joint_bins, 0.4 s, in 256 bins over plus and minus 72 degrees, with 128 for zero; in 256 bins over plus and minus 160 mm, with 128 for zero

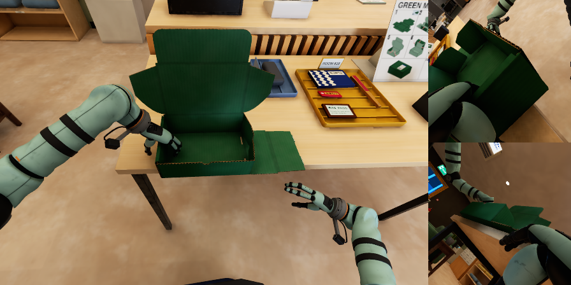R joints 5 18 26 75 152 -107 -70, 393 -309 687, 46 73 -51, 27 43 86, 81, tips 13 -9 104, 17 88 105, 3 88 105. L joints 64 38 -43 87 109 -94 -15, 532 81 800, 2 13 -99, 3 99 13, 61, tips 13 -3 104, 17 -76 105, 3 -77 105. Torso joints 168. Base. Head -8 39. Camera 188 -12 1276, 60 -11 -79, -14 -99 3

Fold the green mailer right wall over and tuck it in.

135 128 129 134 121 135 135 255 128 128 128 128 128 128 128 128 128 128 128 128 129 128 128 128 204 128 128 128 128 128 128 129 129 128 128 128 128 128 128 128
